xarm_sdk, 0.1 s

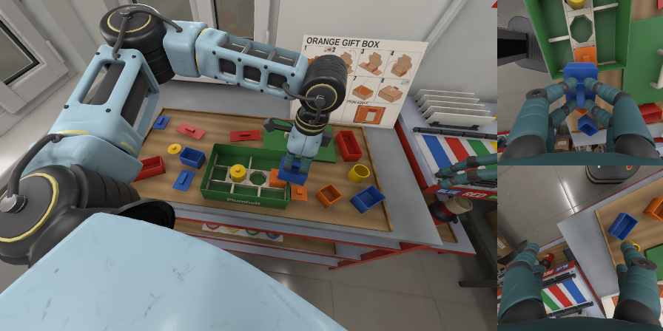R 515 -277 208, 0 0 -100, 0 100 0, 112, tips 19 -66 131, 19 66 131, -19 66 131, -19 -66 131. L 407 83 161, 1 0 -100, 97 24 1, 7, tips 18 12 130, 19 -11 130, -19 -11 130, -19 13 130. Base. Head 33 56. Camera 114 38 552, 47 30 -83, 54 -84 0
right.set_servo_cartesian([514.6, -277.0, 208.2, 179.9, -0.2, -180.0])
right.set_gripper_position(850)
right.move_thumb(18.6, -65.9, 131.2)
right.move_index(18.6, 65.7, 131.2)
right.move_middle(-18.6, 65.7, 131.2)
right.move_ring(-18.6, -65.7, 131.2)
left.set_servo_cartesian([407.4, 82.6, 161.2, 179.2, 0.4, 104.1])
left.set_gripper_position(55)
left.move_thumb(18.5, 12.2, 130.1)
left.move_index(18.6, -11.2, 130.4)
left.move_middle(-18.6, -10.8, 130.3)
left.move_ring(-18.6, 12.6, 130.1)
base.move(0.0, 0.0, 0.0)
head.move(32.5, 55.7)

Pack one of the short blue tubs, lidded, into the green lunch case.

right.set_servo_cartesian([514.6, -277.2, 208.0, 180.0, -0.2, -180.0])
left.set_servo_cartesian([361.7, 104.9, 151.8, 179.8, 0.0, 113.1])
left.set_gripper_position(0)
left.move_thumb(18.5, 0.3, 125.2)
left.move_index(18.6, 8.0, 121.1)
left.move_middle(-18.6, 8.4, 120.4)
left.move_ring(-18.6, -6.0, 121.1)
base.move(-0.1, -0.1, 0.0)
head.move(32.4, 55.7)
